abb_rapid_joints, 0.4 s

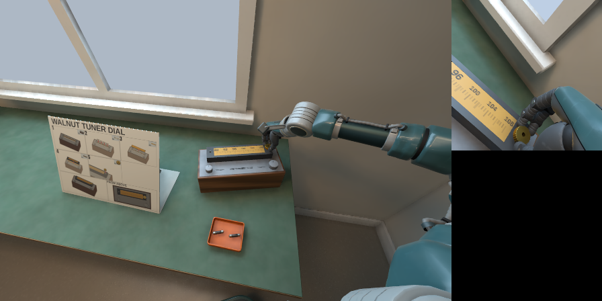R joints 94 73 -105 110 59 -52 51, 546 -303 954, 0 1 -100, 100 -3 0, 15, tips 15 33 123, 25 64 125, 5 62 124, -10 43 56, -22 42 51. Torso joints 713. Base. Camera 131 -26 1434, 66 -17 -73, -26 -97 0
MoveAbsJ [93.5,73.3,-105.0,110.2,58.6,-51.8,51.1], vmax, fine, tool0;
g_MoveTo 15.5;
Set_thumb [15.1,32.5,123.4];
Set_index [24.5,64.0,125.1];
Set_middle [5.4,62.0,124.0];
Set_ring [-10.1,43.1,55.7];
Set_little [-21.9,41.7,51.1];
Set_torso [712.6];
Set_base [0.0,0.0,0.0];

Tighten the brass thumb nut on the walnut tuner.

MoveAbsJ [89.4,60.1,-100.1,109.1,49.6,-88.8,105.5], vmax, fine, tool0;
g_MoveTo 1.0;
Set_thumb [18.9,55.8,113.5];
Set_index [21.7,49.0,120.1];
Set_middle [5.3,51.4,119.3];
Set_ring [-10.3,43.5,55.5];
Set_little [-21.3,40.9,51.4];
